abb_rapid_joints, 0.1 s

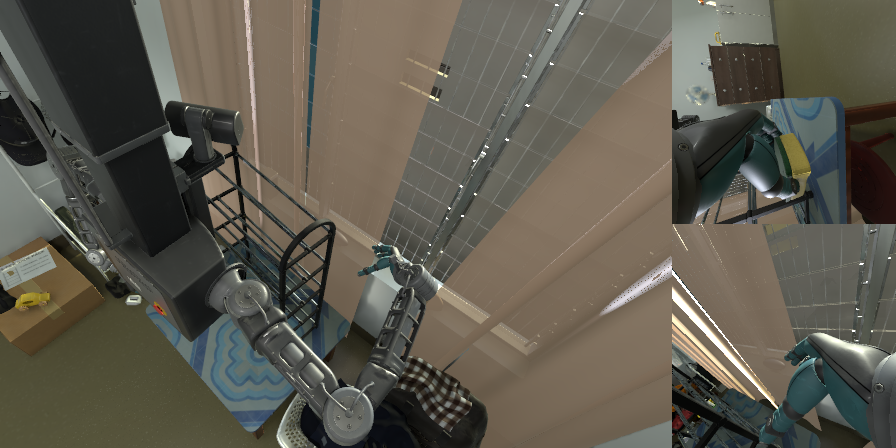R joints 94 103 -87 115 -48 62 -167, 404 -366 893, -21 71 -67, 98 17 -13, 96, tips 15 -12 123, 21 106 124, 4 106 125, -13 107 122. L joints 13 85 -117 106 31 48 -94, 27 310 476, 70 -42 -58, 52 85 2, 48, tips 15 -15 124, 21 -78 125, 4 -78 125, -12 -70 122. Torso joints 195. Base. Camera -209 -579 1794, 56 32 -77, 60 -79 11
T_ROB_R: MoveAbsJ [94.0,103.5,-87.1,114.5,-47.8,62.0,-167.4], vmax, fine, tool0;
T_ROB_R: g_MoveTo 96.0;
T_ROB_R: Set_thumb [15.0,-12.2,123.0];
T_ROB_R: Set_index [21.1,105.7,124.2];
T_ROB_R: Set_middle [4.1,106.4,125.3];
T_ROB_R: Set_ring [-12.7,106.8,121.7];
T_ROB_L: MoveAbsJ [12.7,85.0,-116.8,106.4,31.2,48.1,-93.9], vmax, fine, tool0;
T_ROB_L: g_MoveTo 48.2;
T_ROB_L: Set_thumb [14.7,-14.7,124.3];
T_ROB_L: Set_index [21.1,-78.2,125.4];
T_ROB_L: Set_middle [3.9,-77.6,125.4];
T_ROB_L: Set_ring [-12.3,-70.4,121.7];
Set_torso [195.0];
Set_base [0.0,0.0,0.0];

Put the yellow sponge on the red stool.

T_ROB_R: MoveAbsJ [93.9,103.5,-87.3,114.9,-47.8,61.5,-167.2], vmax, fine, tool0;
T_ROB_R: Set_thumb [14.9,-12.0,123.1];
T_ROB_R: Set_index [21.1,105.6,124.3];
T_ROB_R: Set_middle [3.8,106.2,125.7];
T_ROB_R: Set_ring [-12.7,106.7,121.7];
T_ROB_L: MoveAbsJ [12.8,85.4,-116.8,106.2,30.9,48.4,-93.5], vmax, fine, tool0;
T_ROB_L: g_MoveTo 33.2;
T_ROB_L: Set_thumb [14.9,-19.6,123.9];
T_ROB_L: Set_index [21.0,-74.9,125.1];
T_ROB_L: Set_middle [4.1,-75.6,125.1];
T_ROB_L: Set_ring [-12.4,-71.1,121.7];
Set_base [-0.1,5.0,-0.9];
